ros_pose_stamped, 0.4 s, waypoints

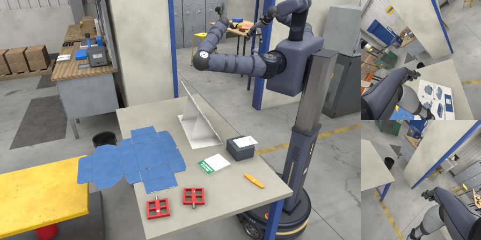R 441 -252 1283, 0 0 -100, 100 0 0, 96, tips 15 -12 123, 21 106 124, 4 106 125, -13 107 122, -28 104 102. L 469 198 1278, 0 0 -100, -100 0 0, 96, tips 15 12 123, 21 -106 124, 4 -106 125, -13 -107 122, -28 -104 102. Base. Camera -522 1341 1720, 64 -57 -51, -68 -73 -5
right_pose: {position: {x: 0.4414, y: -0.2517, z: 1.2831}, orientation: {x: 0.707, y: 0.707, z: 0.001, w: 0.000}}
right_gripper: {position: 0.0960}
right_thumb: {thumb_x: 0.0149, thumb_y: -0.0120, thumb_z: 0.1231}
right_index: {index_x: 0.0211, index_y: 0.1056, index_z: 0.1242}
right_middle: {middle_x: 0.0039, middle_y: 0.1063, middle_z: 0.1253}
right_ring: {ring_x: -0.0126, ring_y: 0.1067, ring_z: 0.1216}
right_little: {little_x: -0.0281, little_y: 0.1044, little_z: 0.1022}
left_pose: {position: {x: 0.4686, y: 0.1978, z: 1.2784}, orientation: {x: -0.707, y: 0.707, z: 0.000, w: 0.001}}
left_gripper: {position: 0.0960}
left_thumb: {thumb_x: 0.0151, thumb_y: 0.0120, thumb_z: 0.1231}
left_index: {index_x: 0.0211, index_y: -0.1057, index_z: 0.1242}
left_middle: {middle_x: 0.0040, middle_y: -0.1062, middle_z: 0.1253}
left_ring: {ring_x: -0.0125, ring_y: -0.1069, ring_z: 0.1215}
left_little: {little_x: -0.0281, little_y: -0.1044, little_z: 0.1022}
base: {forward: 0.0000, left: 0.0000, turn_left: 0.000}

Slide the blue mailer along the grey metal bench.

right_pose: {position: {x: 0.4439, y: -0.2500, z: 1.2825}, orientation: {x: 0.707, y: 0.707, z: 0.000, w: 0.000}}
left_pose: {position: {x: 0.4699, y: 0.1991, z: 1.2779}, orientation: {x: -0.707, y: 0.707, z: 0.000, w: 0.000}}
base: {forward: 0.0341, left: 0.0015, turn_left: 0.094}
